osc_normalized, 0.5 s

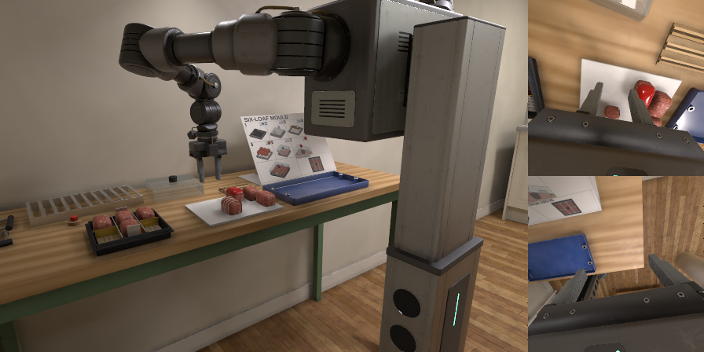R 428 -467 1162, 0 0 -100, 0 -100 0, 110. L 500 236 975, 0 -1 -100, -8 -100 0, 46. Base. Camera -410 699 1237, 77 -58 -25, -60 -80 -2

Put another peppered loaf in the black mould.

[0.000, 0.000, 0.000, 0.000, 0.000, 0.000, -1.00, -0.437, -0.550, -0.001, 0.005, 0.000, -0.013, 0.17, 0.000, 0.000, 0.000]
